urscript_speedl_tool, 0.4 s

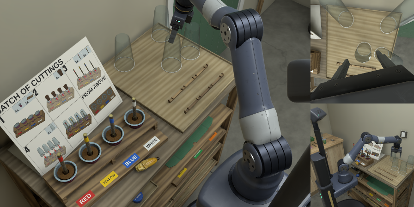R 82 945 1082, -20 98 5, 27 0 96, 84. Base. Camera 1139, 1 79 61, 100 -1 0

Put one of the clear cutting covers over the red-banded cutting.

speedl(in_tool([-0.003, 0.006, 0.060, 0.00, 0.00, 0.00]), a=5)
rq_move(61)
set_base([0.000, 0.000, 0.000])
